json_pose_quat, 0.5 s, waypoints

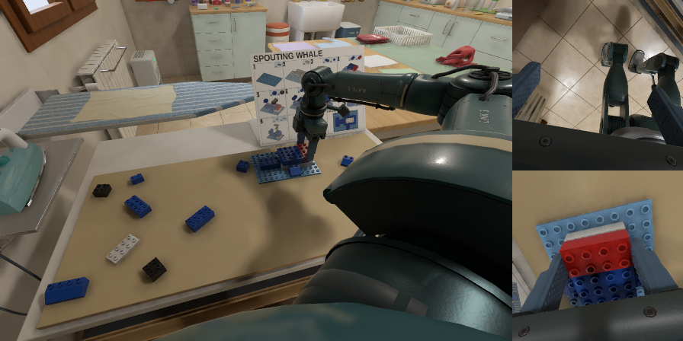R 375 -557 881, 0 0 -100, -85 53 0, 62. L 300 282 1125, 0 0 -100, 0 -100 0, 110. Base. Head -45 43. Camera 88 -59 1307, 52 -52 -68, -71 -71 0
{"right": {"position": [0.375, -0.557, 0.881], "rotation": [0.002, -0.486, 0.874, 0.001], "gripper": 0.062}, "left": {"position": [0.300, 0.282, 1.125], "rotation": [0.000, 1.000, 0.000, 0.000], "gripper": 0.110}, "base": [0.000, 0.000, 0.000], "head": [-0.787, 0.743]}

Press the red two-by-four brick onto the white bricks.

{"right": {"position": [0.376, -0.556, 0.859], "rotation": [0.007, -0.486, 0.874, 0.001], "gripper": 0.052}, "left": {"position": [0.301, 0.282, 1.125]}, "base": [0.000, 0.000, 0.001]}
